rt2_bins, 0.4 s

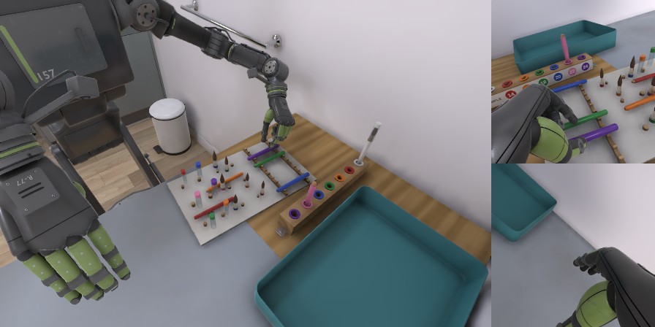R 524 -130 245, 0 0 -100, 100 0 0, 96, tips 15 -12 123, 21 106 124, 4 106 125, -13 107 122, -28 104 102. L 414 366 63, 0 -48 -88, -97 20 -11, 11, tips 15 -29 125, 15 -65 125, 6 -43 74, -10 -40 66, -21 -39 59. Base. Camera 769 -98 570, -48 49 -73, 70 71 2

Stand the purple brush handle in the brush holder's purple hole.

0 128 128 128 128 128 128 0 128 128 128 128 128 128 128 128 128 128 128 128 128 128 128 128 128 108 128 128 128 230 128 126 128 128 130 128 128 128 128 128 128 128 128 128 128 128 128 128
